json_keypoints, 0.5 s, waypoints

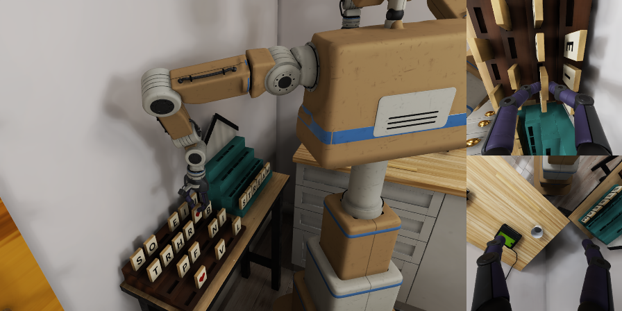R 397 -101 1304, 0 0 -100, 0 100 0, 126, tips 0 -74 146, 0 74 147. L 159 536 935, 8 11 -99, 61 78 14, 7, tips 0 13 145, 0 -11 146. Base. Camera -705 515 1646, 85 -12 -51, -18 -98 -6
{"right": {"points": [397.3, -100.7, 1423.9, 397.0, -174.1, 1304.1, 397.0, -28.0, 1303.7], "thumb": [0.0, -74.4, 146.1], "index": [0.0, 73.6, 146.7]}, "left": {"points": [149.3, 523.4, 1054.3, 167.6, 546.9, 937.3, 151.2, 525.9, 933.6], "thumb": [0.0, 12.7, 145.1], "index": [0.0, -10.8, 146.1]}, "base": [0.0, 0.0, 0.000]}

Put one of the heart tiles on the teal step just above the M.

{"right": {"points": [397.3, -101.1, 1423.9, 397.0, -174.3, 1304.0, 397.0, -28.2, 1303.8]}, "left": {"points": [162.9, 503.3, 1112.6, 178.9, 523.8, 995.0, 166.7, 508.2, 992.4], "thumb": [0.0, 2.8, 141.1], "index": [0.0, 4.0, 139.2]}}
